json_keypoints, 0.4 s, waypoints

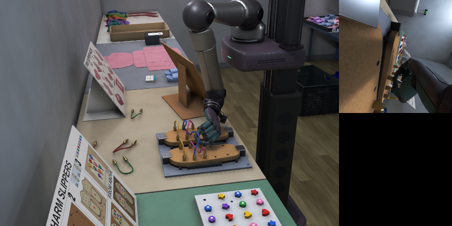R 329 309 54, 79 37 -50, -42 91 2, 0, tips 17 38 106, 19 51 108, 7 45 63, -10 43 55, -22 42 50. Base. Camera 547 1405 689, -10 -90 -42, -99 13 -4
{"arm": {"points": [235.0, 264.8, 113.5, 333.4, 300.2, 53.8, 325.1, 318.4, 54.2], "thumb": [17.2, 38.3, 106.3], "index": [19.2, 51.5, 107.9], "middle": [6.8, 44.6, 63.0], "ring": [-10.5, 42.8, 55.5], "little": [-22.0, 42.0, 50.4]}, "base": [0.0, 0.0, 0.000]}

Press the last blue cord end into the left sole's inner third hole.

{"arm": {"points": [233.5, 264.2, 114.8, 332.1, 298.3, 54.5, 322.7, 318.7, 54.9], "thumb": [17.7, 30.7, 106.3], "index": [17.6, 63.1, 107.2], "middle": [5.8, 43.6, 70.2], "ring": [-10.3, 40.4, 63.7], "little": [-21.1, 39.2, 57.4]}, "base": [-0.2, 0.0, 0.000]}
